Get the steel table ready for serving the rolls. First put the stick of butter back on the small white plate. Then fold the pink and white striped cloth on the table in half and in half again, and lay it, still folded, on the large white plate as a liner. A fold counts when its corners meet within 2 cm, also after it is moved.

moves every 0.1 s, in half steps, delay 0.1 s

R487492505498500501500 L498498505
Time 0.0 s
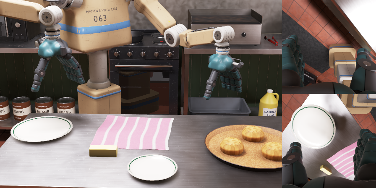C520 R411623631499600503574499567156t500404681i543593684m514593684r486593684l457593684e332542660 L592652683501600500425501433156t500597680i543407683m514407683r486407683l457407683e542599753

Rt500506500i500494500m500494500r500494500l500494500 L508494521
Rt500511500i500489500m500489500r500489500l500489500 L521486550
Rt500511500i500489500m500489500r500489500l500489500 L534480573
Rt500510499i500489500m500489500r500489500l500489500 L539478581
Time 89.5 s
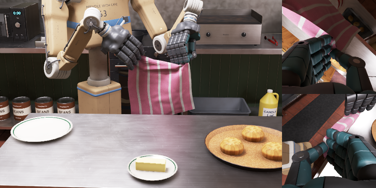C520 R490612674563572528551488415000t500483680i543503683m514503683r486503683l457503683e399624688 L544611672477581446577549541000t500516680i543496684m514496684r486496684l457496684e528612765

hold
hold
hold
hold
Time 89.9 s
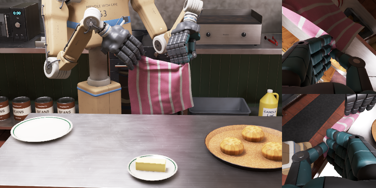C520 R490612674563572528551488415000t500483680i543503683m514503683r486503683l457503683e399624688 L544611672477581446577549541000t500516680i543496684m514496684r486496684l457496684e528612765

hold
hold
hold
hold
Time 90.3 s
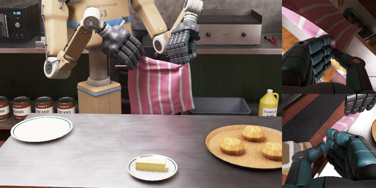C520 R490612674563572528551488415000t500483680i543503683m514503683r486503683l457503683e399624688 L544611672477581446577549541000t500516680i543496684m514496684r486496684l457496684e528612765

hold
hold
hold
hold
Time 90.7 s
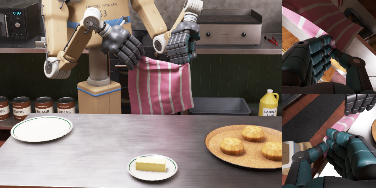C520 R490612674563572528551488415000t500483680i543503683m514503683r486503683l457503683e399624688 L544611672477581446577549541000t500516680i543496684m514496684r486496684l457496684e528612765

hold
hold
hold
hold
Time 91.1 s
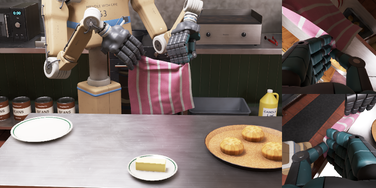C520 R490612674563572528551488415000t500483680i543503683m514503683r486503683l457503683e399624688 L544611672477581446577549541000t500516680i543496684m514496684r486496684l457496684e528612765

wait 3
R499514485497500503500 L497512486502498493500
R499526468495500508500 L494526468507496485500
R496526450492502512500 L490528446513496482500
R493520436487502511500 L490520433517498483500
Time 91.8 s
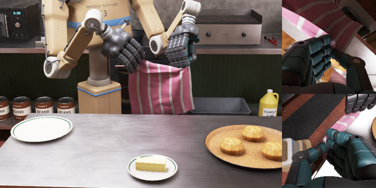C520 R490616669560575526551488415000t500483680i543503683m514503683r486503683l457503683e399623687 L544615667483584448579542544000t500516680i543496684m514496684r486496684l457496684e523612760

R495512429485502512500 L489510427521498483500
R495504431485504512500 L489504427523498487500
R496502433485506512500 L491504431519500488500
R497506435483504513500 L492508433515500490500
